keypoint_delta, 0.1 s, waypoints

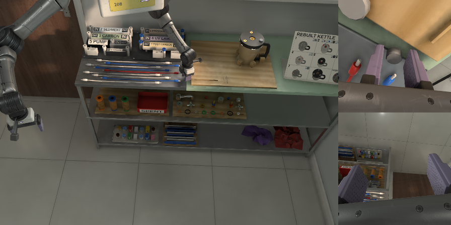R -563 1091 713, 0 100 0, -97 0 -26, 94. L 144 1435 1349, 0 100 0, 38 0 -92, 34. Base. Camera 1456, 2 80 59, 100 -2 0

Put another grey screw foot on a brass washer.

R500500500 L500503500494500513505500488 B500500500
